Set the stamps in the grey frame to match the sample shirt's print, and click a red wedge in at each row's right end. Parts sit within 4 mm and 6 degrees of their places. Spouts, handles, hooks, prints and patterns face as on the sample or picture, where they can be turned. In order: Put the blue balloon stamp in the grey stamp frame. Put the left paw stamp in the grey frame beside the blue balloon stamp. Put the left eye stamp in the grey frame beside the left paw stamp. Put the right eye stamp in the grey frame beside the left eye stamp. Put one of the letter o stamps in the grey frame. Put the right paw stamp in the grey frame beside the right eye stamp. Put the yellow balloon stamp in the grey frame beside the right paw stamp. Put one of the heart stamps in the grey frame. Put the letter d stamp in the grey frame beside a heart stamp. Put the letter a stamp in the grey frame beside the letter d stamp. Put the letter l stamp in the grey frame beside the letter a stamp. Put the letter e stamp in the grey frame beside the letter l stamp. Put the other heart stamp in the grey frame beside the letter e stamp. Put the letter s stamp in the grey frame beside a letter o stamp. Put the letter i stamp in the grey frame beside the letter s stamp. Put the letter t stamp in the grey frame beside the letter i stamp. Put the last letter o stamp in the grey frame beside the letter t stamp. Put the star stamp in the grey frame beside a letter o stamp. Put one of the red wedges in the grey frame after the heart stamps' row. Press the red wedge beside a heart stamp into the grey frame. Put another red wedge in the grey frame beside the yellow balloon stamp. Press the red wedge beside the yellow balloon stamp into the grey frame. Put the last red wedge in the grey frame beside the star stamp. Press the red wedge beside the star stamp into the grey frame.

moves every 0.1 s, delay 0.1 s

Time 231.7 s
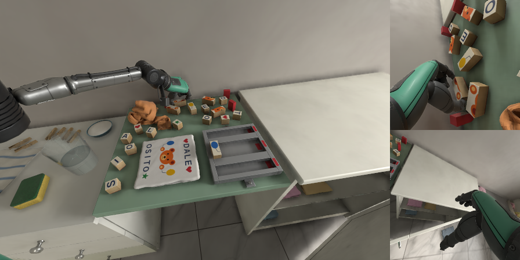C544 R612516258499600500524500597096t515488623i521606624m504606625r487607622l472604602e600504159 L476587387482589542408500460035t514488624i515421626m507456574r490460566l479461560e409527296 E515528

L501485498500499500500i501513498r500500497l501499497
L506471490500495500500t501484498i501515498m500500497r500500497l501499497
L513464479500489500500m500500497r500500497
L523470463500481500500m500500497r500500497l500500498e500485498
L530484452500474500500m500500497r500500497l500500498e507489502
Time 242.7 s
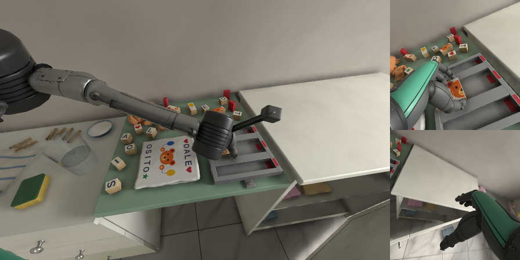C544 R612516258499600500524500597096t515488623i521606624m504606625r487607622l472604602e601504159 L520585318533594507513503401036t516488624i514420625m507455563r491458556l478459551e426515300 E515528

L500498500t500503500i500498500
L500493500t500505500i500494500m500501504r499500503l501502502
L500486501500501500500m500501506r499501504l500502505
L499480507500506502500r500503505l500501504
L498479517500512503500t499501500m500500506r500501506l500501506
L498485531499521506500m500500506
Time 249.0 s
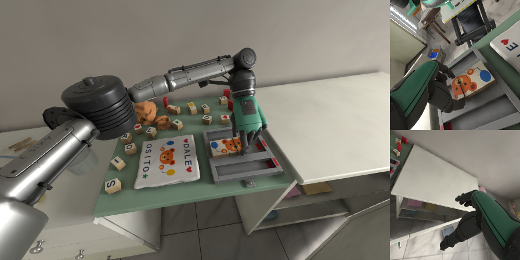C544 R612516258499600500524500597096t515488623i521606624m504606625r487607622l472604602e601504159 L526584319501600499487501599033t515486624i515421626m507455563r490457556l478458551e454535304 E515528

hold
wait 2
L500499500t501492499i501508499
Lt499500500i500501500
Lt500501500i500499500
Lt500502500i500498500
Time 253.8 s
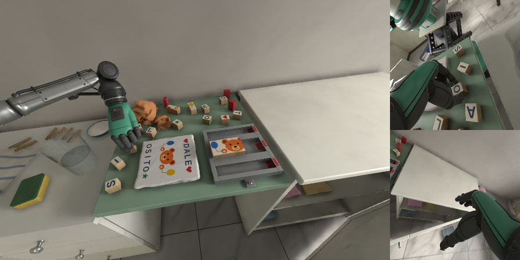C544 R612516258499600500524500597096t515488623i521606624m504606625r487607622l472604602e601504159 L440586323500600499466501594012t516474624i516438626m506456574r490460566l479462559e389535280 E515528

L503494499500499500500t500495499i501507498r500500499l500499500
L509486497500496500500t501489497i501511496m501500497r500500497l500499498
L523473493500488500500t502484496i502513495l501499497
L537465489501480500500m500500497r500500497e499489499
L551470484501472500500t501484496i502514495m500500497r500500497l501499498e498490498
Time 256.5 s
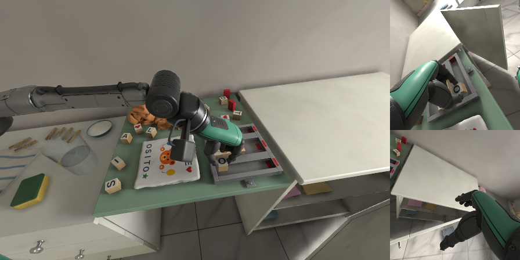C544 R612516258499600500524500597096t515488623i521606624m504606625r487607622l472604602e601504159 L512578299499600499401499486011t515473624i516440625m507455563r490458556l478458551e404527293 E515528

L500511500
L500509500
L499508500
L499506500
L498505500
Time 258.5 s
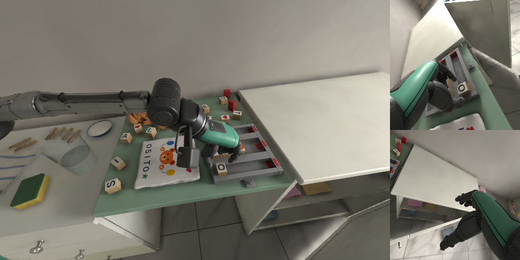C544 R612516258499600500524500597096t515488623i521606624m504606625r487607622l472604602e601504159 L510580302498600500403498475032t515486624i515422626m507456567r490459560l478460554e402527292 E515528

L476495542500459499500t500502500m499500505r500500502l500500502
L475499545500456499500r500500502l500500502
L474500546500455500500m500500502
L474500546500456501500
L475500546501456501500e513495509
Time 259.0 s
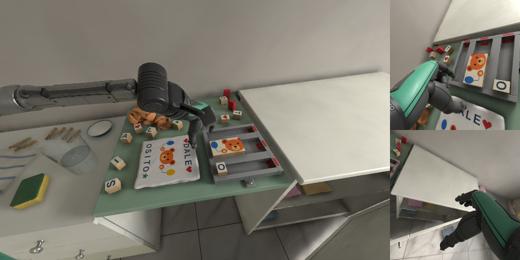C544 R612515258499600500524500597096t515488623i521606624m504606625r487607622l472604602e601504159 L498577323500600498441499419043t515493624i515414626m506456574r490460566l478461559e399525289 E515528

L475500546501456500500e515494510
L475499546501455500500e521495513
L474500545500455501500e525498515
L474501545500455501500e527497515
L475501545500456501500
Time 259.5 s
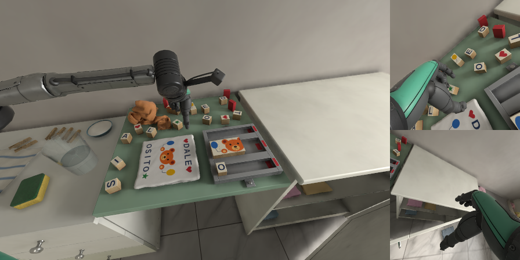C544 R612516258499600500524500597096t515488623i521606624m504606625r487607622l472604602e601504159 L486577346501600499513499401043t515493624i515414626m506456574r490460566l478460559e407523294 E515528

L475500545501456501500
L476501544501457501500
L477502542500459500500
L482507533500467500500
L487511524500476500500
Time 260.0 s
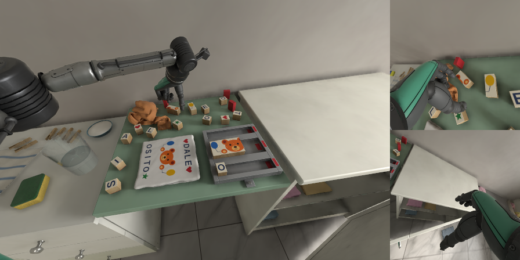C544 R612516258499600500524500597096t515488623i521606624m504606625r487607622l472604602e601504159 L472577370501600499581499441043t515493624i515414626m506456574r490460566l478460559e426525302 E515528

L493513512500487501500e518504504
L497510505
L500506500
hold
hold
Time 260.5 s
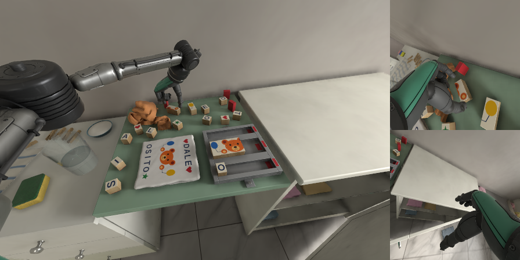C544 R612516258499600500524500597096t515488623i521606624m504606625r487607622l472604602e601504159 L470582375500600499589500455043t515493624i515414626m506456574r490460566l478460559e431527304 E515528

hold
L500506500t500495500i500504500
L500512500
L500514500i500504500
L500510501t500496500i500505500
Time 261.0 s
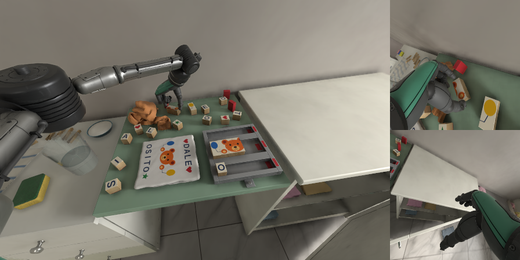C544 R612516258499600500524500597096t515488623i521606624m504606625r487607622l472604602e601504159 L470586375500600499589500455037t515489624i515417626m506456574r490460566l478460559e431529304 E515528

L500505500
Lt500497500i500505500
Lt500498500i500503500
L500499500t501493499i501508499m500500498r500500498l501500499
L503494498500501500500t501487498i502513498m500500497r500500497l501500497
L507485494500503500500t501486498i502514498m500500497
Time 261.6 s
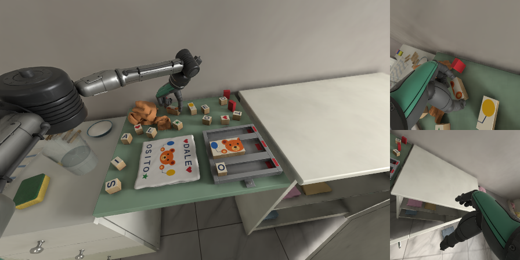C544 R612516258499600500524500597096t515488623i521606624m504606625r487607622l472604602e601504159 L470587375500600499589500455034t515487624i515421625m506456573r490460565l479460559e431529304 E515528

L518472484500508500500t500484498i501515498m500500497r500500497
L530464474500513500500m500500497r500500497l501500498
L542470464500518500500t501484498m500500497l501500498e498483498
L548482458500521500500m500500497r500500497l500500498e502487499
L551494455500522500500m500500497l500500498e505493500
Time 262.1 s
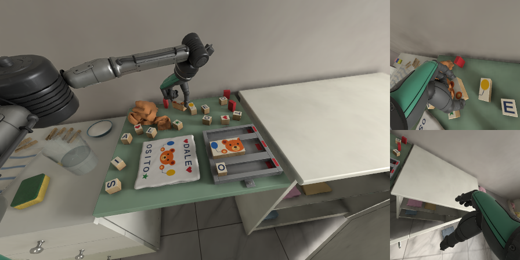C544 R612516258499600500524500597096t515488623i521606624m504606625r487607622l472604602e601504159 L481575366500600500581500441033t515487624i515421625m506456569r490460561l479460555e430524303 E515528

L552497455500523500500e510495501
L552500454499523500500m500500497r500499497l500499498e515497502
L552499454499523500500e519497502
L552500455499523500500e523498502
L552500455500523500500m500499498r500499499l500499499e526499502
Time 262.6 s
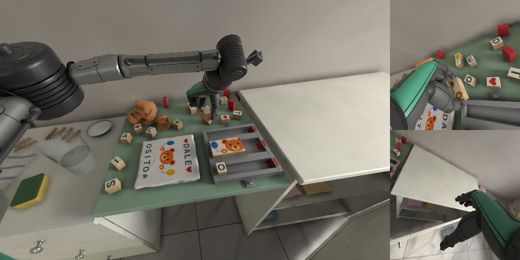C544 R612516258499600500524500597096t515488623i521606624m504606625r487607622l472604602e601504159 L509573341500600500548500413033t515486624i515421625m506456564r490459557l478459552e438521304 E515528

L550500457500522499500e527499501
L546500460499520499500e526499500
L536502469499516500500r500499499e521499499
L524506477500511500500e516501499
L512508488500506500500
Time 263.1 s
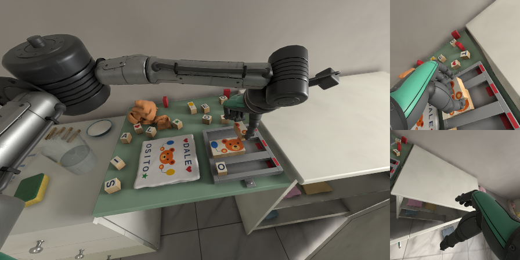C544 R612515258499600500524500597096t515488623i521606624m504606625r487607622l472604602e600504159 L530574322499600500517500401033t515486624i515421625m506455563r490458556l478459551e450520304 E515528

L505508496
hold
L500502501
L499500500500500499500
hold
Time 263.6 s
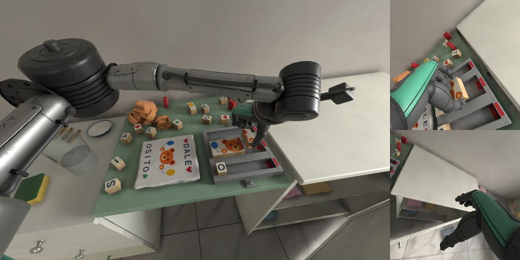C544 R612516258499600500524500597096t515488623i521606624m504606625r487607622l472604602e601504159 L533577320499600500513500401033t515486624i515421625m506455563r490458556l478459551e451521304 E515528

hold
hold
L501505500500500502500
L501511500
L501513500500500502500
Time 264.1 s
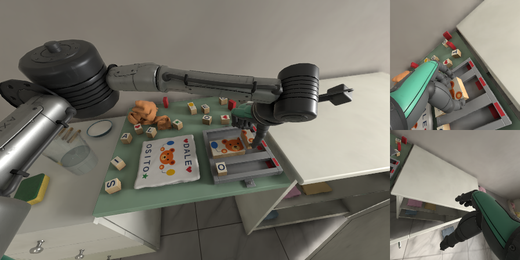C544 R612516258499600500524500597096t515488623i521606624m504606625r487607622l472604602e601504159 L533579320498600500513500401033t515486624i515421625m506455563r490458556l478459551e452522304 E515528

L500511501
L500509500
L500508500
L499507499
L499506500
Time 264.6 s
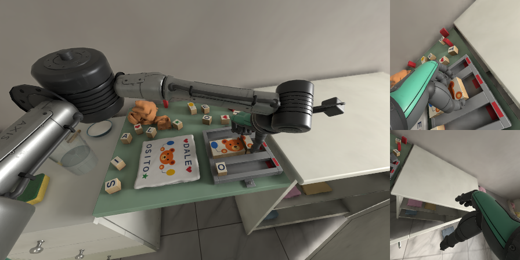C544 R612516258499600500524500597096t515488623i521606624m504606625r487607622l472604602e601504159 L533583320498600500513500401033t515486624i515421625m506455563r490458556l478459551e452524304 E515528

L498504500
L498502500
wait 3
Lt500492499i501508499
L500499500t500501500i500501500
Li500499500
Lt500501500i500498500
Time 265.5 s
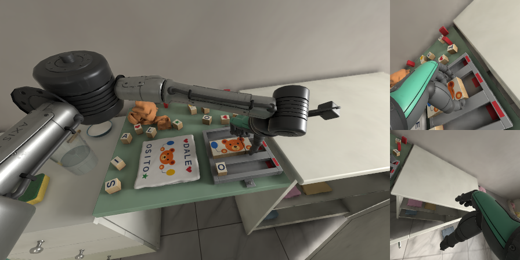C544 R612516258499600500524500597096t515488623i521606624m504606625r487607622l472604602e601504159 L532585320498600500513500401036t515488624i515420625m506455563r490458556l478459551e452525304 E515528

Lt500501500i500498500
L500498500t500503500i500497500
L500491500t500506500i500494500m500501504r500500503l500501501
L498484502t500504500m500500506r500501504l501502505
L492480510500499500500m500500506r500502508l500501504e492488499
L483482521499497500500m500500506l500501503
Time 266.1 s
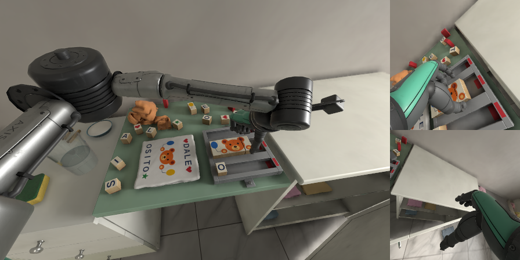C544 R612516258499600500524500597096t515488623i521606624m504606625r487607622l472604602e600504159 L531580321498600500514500401044t515493624i515413625m506456568r490459560l478460555e450523304 E515528

L472488536500496500500m500501505l500500502
L463496548500495499500m500501504r500500502
L457500555500495499500m500500503r500500502l501500502e463501499
L455500557500495499500
L455499558500494500500m500500501l500500502
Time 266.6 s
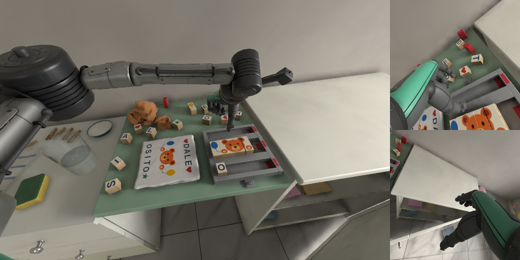C544 R612516258499600500524500597096t515488623i521606624m504606625r487607622l472604602e601504159 L516577341499600499521499402044t515493624i515413625m506456574r490460565l479460557e438522304 E515528

L455499558501494500500
L456500556501494499500e482503497
L458501553501495499500l500500501e486502497
L466504543501496499500
L476509531501497500500
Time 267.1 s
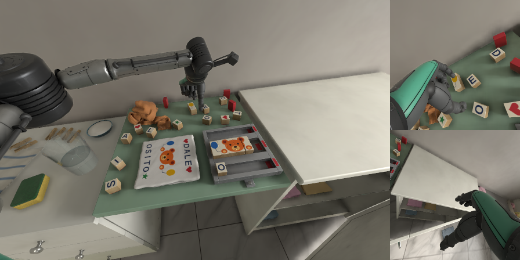C544 R612516258499600500524500597096t515488623i521606624m504606625r487607622l472604602e601504159 L493578371500600499530499405044t515493624i515413625m506456574r490460566l478460559e427524302 E515528

L488512516
L496511506
L500506501
hold
hold
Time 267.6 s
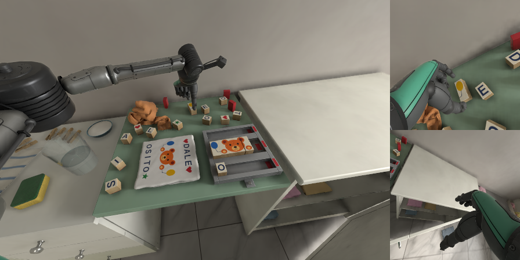C544 R612516258499600500524500597096t515488623i521606624m504606625r487607622l472604602e601504159 L490582376500600499532499405044t515493624i515413625m506456574r490460566l478460559e427527303 E515528

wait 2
L500506499t500497500i500503500
L501513499t500494500i500505500
L500515499
L500510500t500495500i500505500
L500505500t500496500i500505500
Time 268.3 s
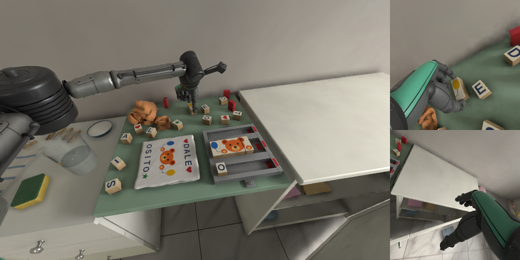C544 R612516258499600500524500597096t515488623i521606624m504606625r487607622l472604602e601504159 L490586375500600499532500405036t515488624i515418625m506456574r490460566l478460559e427528303 E515528

Li500505500
Lt501499500i501502500
L500499499t501493500i501508500m500500498r500499498l501500499
L502493497t501487499i502513499m500500497r500500497l501500497
L507484492t500486498i501514498m500500497
L517471481500502500500t500484498i501515498m500500497r500500497e503485500
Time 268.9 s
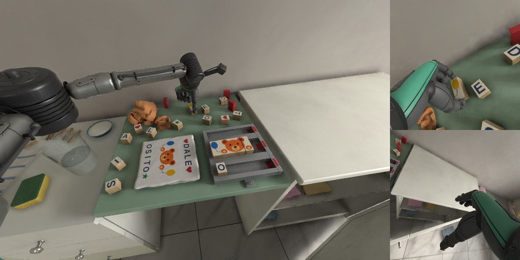C544 R612516258499600500524500597096t515488623i521606624m504606625r487607622l472604602e601504159 L491586374500600499532499405033t515486624i515421626m506456572r490460564l479460558e427528303 E515528

L529463468500504500500t501484498m500500497r500500497l500500498e507479500
L539470457500505500500m500500497l500500498e510482500
L545483450500505500500m500500497r500500497l500499498e517490502
L547495447499505500500m500500497l501499498e522495503
L547498447499505500500m500500497r500500497l500499498e527496503
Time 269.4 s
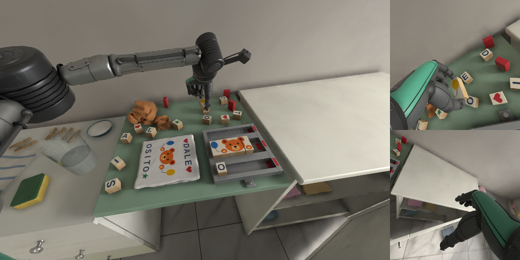C544 R612515258499600500524500597096t515488623i521606624m504606625r487607622l472604602e601504159 L505574359500600500526500403032t515486624i515421625m506456568r491460560l479460555e431521303 E515528

L547499447499505500500e530496502
L547499447500505500500m500500497r499499498l500500498e534497501
L546500448500505500500e537499500
L543501452499505500500e537499498
L534503462499504500500m500499499r500499499l500499499
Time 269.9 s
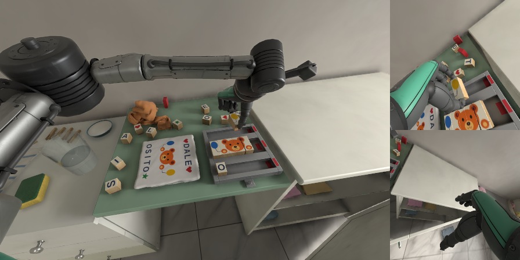C544 R612516258499600500524500597096t515488623i521606624m504606625r487607622l472604602e601504159 L530573330500600500517500401032t515486624i515421625m506456564r490459557l479459552e450520304 E515528

L524505474500503500500
L512508486
L505508494r500498499
L500505499499500499500
hold
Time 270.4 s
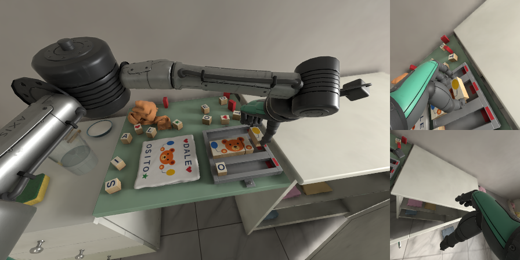C544 R612516258499600500524500597096t515488623i521606624m504606625r487607622l472604602e601504159 L539576320499600500513500401033t515486624i515421625m506455563r490458556l478458551e457521303 E515528

hold
L500500500
hold
L500503500500500501500
L500508500501500502500
L500511500
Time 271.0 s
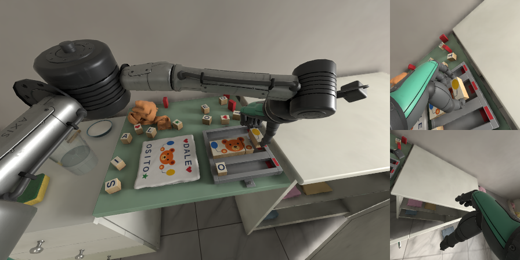C544 R612516258499600500524500597096t515488623i521606624m504606625r487607622l472604602e601504159 L539577320500600499513499401033t515486624i515421625m506455563r490457556l478458551e457522303 E515528

L500512500
L500510501
L500509500
L500507500
L499506500
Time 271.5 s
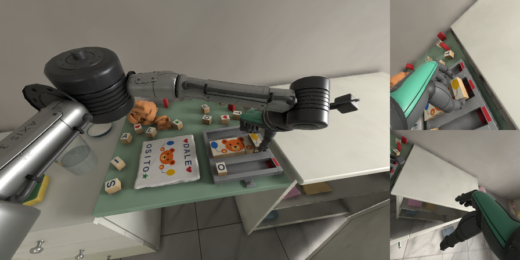C544 R612516258499600500524500597096t515488623i521606624m504606625r487607622l472604602e601504159 L539583320498600500513500401033t515486624i515421625m506455563r490457556l478458551e458525303 E515528

L498505500
L497503500
hold
hold
hold
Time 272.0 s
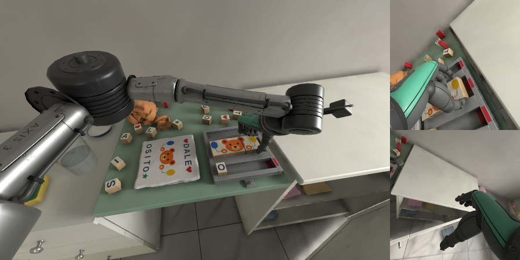C544 R612516258499600500524500597096t515488623i521606624m504606625r487607622l472604602e601504159 L538585320498600500513500401033t515486624i515421625m506455563r490457556l478458551e457525303 E515528

Lt501492499i501508499
Lt500501500i500501500
Li500499500
Lt500502500i500498500
Lt500502500i500498500
L500498500t500502500i500497500e503495499
L500493500t500504500i500496500m500501504r500502504l500502502
L498485500t500503500m500502507r500501504l501503503
L490475502499503501500t500502500m500502508r500502507l500502505
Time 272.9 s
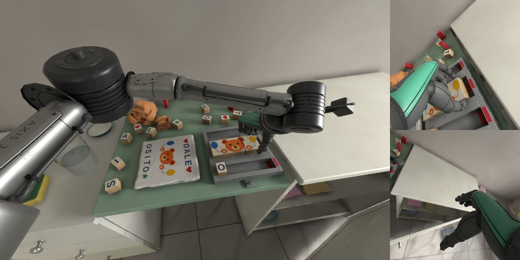C544 R612516258499600500524500597096t515488623i521606624m504606625r487607622l472604602e601504159 L538582320498600500513500401041t515491624i515415625m506457566r490458559l478460553e457523303 E515528

L480469505500507501500m500500506
L463475510500514502500m500499504r500500504l500500502
L449488513500519502500m500499503r500500502l501500502e435493499
L439497517500522503500r500500502e423498493
L436499517500523503500e420504485
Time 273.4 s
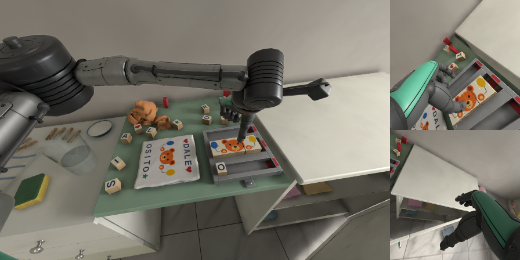C544 R612516258499600500524500597096t515488623i521606624m504606625r487607622l472604602e601504159 L519573326495600501489500401042t515492624i515415625m506456574r490459564l479461557e432519303 E515528

L434499517500524503500r500500502l500500502e420506475
L434499517500524503500r500501501
L434499517501524503500
L434501517501524504500l500500501
L434500518502524503500
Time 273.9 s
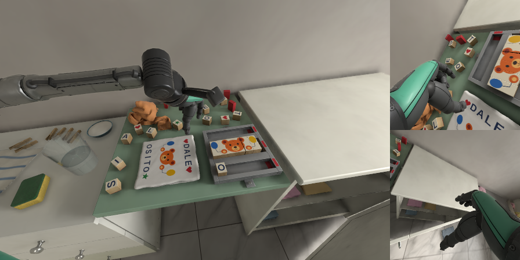C544 R613516258499600500524500597096t515488623i521606624m504606625r487607622l472604602e601504159 L490573333492600504453500412042t515492624i515415625m506456574r490460566l479461559e402523291 E515528

L433500518502524503500
L433500517502524503500
L433500516502524503500
L436500516502524502500
L441500515502522502500
